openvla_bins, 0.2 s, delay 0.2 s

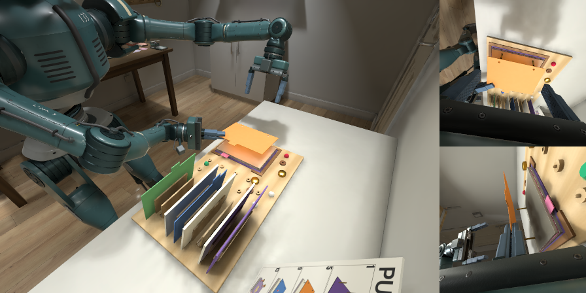R 7 -40 738, 100 6 0, -5 83 55, 1. L 151 -185 743, -21 91 36, 79 37 -48, 110. Base. Camera 522, -2 -77 -63

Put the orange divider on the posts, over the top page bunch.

129 131 130 129 129 129 1 128 128 128 128 128 128 255 128 128 128
